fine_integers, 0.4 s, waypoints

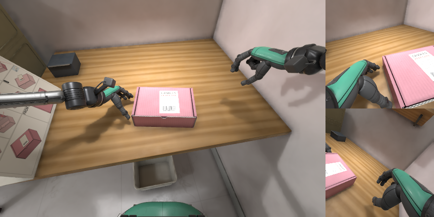R 519 -262 192, 23 24 -94, 88 36 31, 40, tips 15 19 124, 23 75 126, 6 74 125, -10 40 66, -21 39 60. L 509 139 47, 0 -50 -87, -100 -6 3, 96, tips 16 12 123, 21 -102 125, 4 -106 125, -13 -104 122, -28 -99 105. Base. Head 0 44. Camera 132 0 496, 63 0 -78, 0 -100 0
51870,-26195,19246,16621,25380,5203,4002,1475,1934,12445,2342,7456,12571,645,7417,12531,-979,4035,6610,-2143,3908,5979,50931,13938,4677,19911,-18501,4969,9600,1554,1155,12315,2079,-10209,12537,423,-10567,12550,-1290,-10434,12194,-2801,-9908,10479,0,0,0,-17,7756

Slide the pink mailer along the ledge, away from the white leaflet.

51869,-26197,19238,16622,25381,5201,4041,1456,1930,12440,2335,7386,12573,644,7433,12536,-984,4053,6604,-2121,3911,5988,50751,12218,4735,19614,-18906,5119,9597,1549,1227,12357,2162,-10509,12461,416,-10591,12546,-1274,-10670,12171,-2801,-10408,10179,-9,-12,-2,-23,7751
